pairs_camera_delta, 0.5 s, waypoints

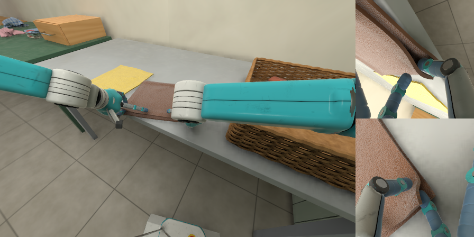R 56 -11 451, 15 8 99, -17 98 -6, 10, tips 0 -13 122, 89 0 114, 0 10 121, -89 0 114. L -206 -45 487, 13 8 99, -18 98 -6, 16, tips 0 15 123, 93 0 111, 0 -15 123, -94 0 111. Base. Head 13 46. Camera 341, 0 -70 -72

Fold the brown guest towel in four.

R: position x=-2 y=+7 z=-11 rotation rx=+0.0 ry=-0.1 rz=+0.1 grip=+17 thumb thumb_x=+0 thumb_y=-6 thumb_z=+1 index index_x=+7 index_y=+0 index_z=-5 middle middle_x=+0 middle_y=+10 middle_z=+3 ring ring_x=-7 ring_y=+0 ring_z=-5 | L: position x=-1 y=+5 z=-9 grip=+10 thumb thumb_x=+0 thumb_y=+6 thumb_z=+0 index index_x=+3 index_y=+0 index_z=-3 middle middle_x=+0 middle_y=-4 middle_z=+0 ring ring_x=-3 ring_y=+0 ring_z=-3
